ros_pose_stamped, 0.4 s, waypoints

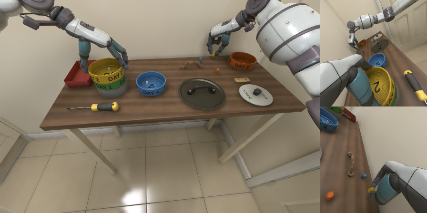R 992 -75 62, 19 -6 -98, 32 95 1, 2, tips 21 42 153, 25 74 155, 9 55 79. L 623 353 110, -1 -1 -100, -50 87 -1, 119, tips 21 21 149, 30 -134 152, 6 -131 154. Base. Camera 249 21 396, 62 18 -76, 28 -96 0
right_pose: {position: {x: 0.9920, y: -0.0753, z: 0.0619}, orientation: {x: 0.161, y: 0.982, z: -0.013, w: 0.100}}
right_gripper: {position: 0.0019}
right_thumb: {thumb_x: 0.0212, thumb_y: 0.0421, thumb_z: 0.1530}
right_index: {index_x: 0.0245, index_y: 0.0741, index_z: 0.1545}
right_middle: {middle_x: 0.0090, middle_y: 0.0546, middle_z: 0.0791}
left_pose: {position: {x: 0.6231, y: 0.3530, z: 0.1100}, orientation: {x: 0.256, y: -0.967, z: 0.005, w: 0.005}}
left_gripper: {position: 0.1190}
left_thumb: {thumb_x: 0.0213, thumb_y: 0.0214, thumb_z: 0.1486}
left_index: {index_x: 0.0304, index_y: -0.1344, index_z: 0.1517}
left_middle: {middle_x: 0.0057, middle_y: -0.1313, middle_z: 0.1541}
base: {forward: 0.0000, left: 0.0000, turn_left: 0.000}

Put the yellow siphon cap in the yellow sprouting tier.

right_pose: {position: {x: 0.9323, y: 0.0022, z: 0.0916}, orientation: {x: 0.126, y: 0.987, z: -0.008, w: 0.098}}
right_gripper: {position: 0.0000}
right_thumb: {thumb_x: 0.0224, thumb_y: 0.0520, thumb_z: 0.1503}
right_index: {index_x: 0.0258, index_y: 0.0652, index_z: 0.1517}
right_middle: {middle_x: 0.0090, middle_y: 0.0553, middle_z: 0.0786}
left_pose: {position: {x: 0.6228, y: 0.3540, z: 0.1129}, orientation: {x: 0.256, y: -0.967, z: 0.004, w: 0.006}}
left_thumb: {thumb_x: 0.0254, thumb_y: 0.0327, thumb_z: 0.1409}
left_index: {index_x: 0.0293, index_y: -0.1463, index_z: 0.1415}
left_middle: {middle_x: 0.0057, middle_y: -0.1462, middle_z: 0.1441}
base: {forward: 0.0000, left: -0.0002, turn_left: 0.000}
